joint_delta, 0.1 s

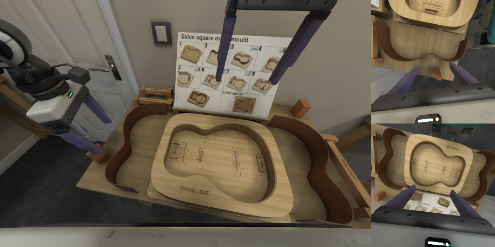R joints 140 30 -112 94 -49 94 -118, 417 -142 328, 3 0 -100, 10 100 0, 116. L joints 84 67 -68 122 -81 100 -25, 372 268 153, 2 -10 -100, -99 -16 0, 107. Torso joints 395. Base. Head 0 50. Camera 147 0 479, 64 0 -77, 0 -100 0

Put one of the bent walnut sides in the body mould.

R527595454608464468549472 L493501491506475472673471 T502
